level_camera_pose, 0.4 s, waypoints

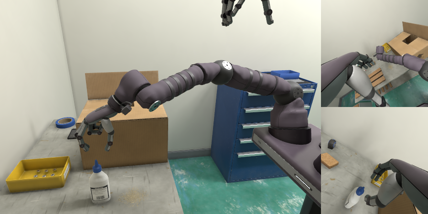R -214 394 604, -13 99 -9, -99 -13 -10, 49, tips 15 10 140, 24 74 140, 7 75 140, -9 32 70, -22 32 63. L 249 2 645, 0 100 0, 99 0 14, 114, tips 15 24 137, 21 -109 141, 4 -109 141, -13 -110 136, -28 -111 118. Camera 612, 0 38 92, 100 0 0
R446598401487599491401487490049t500500500i500500500m500500500r500500500l500500500 L562501411500600500599500514114t500500500i500500500m500500500r500500500l500500500

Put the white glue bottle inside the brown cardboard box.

R446602399486599491402485485050
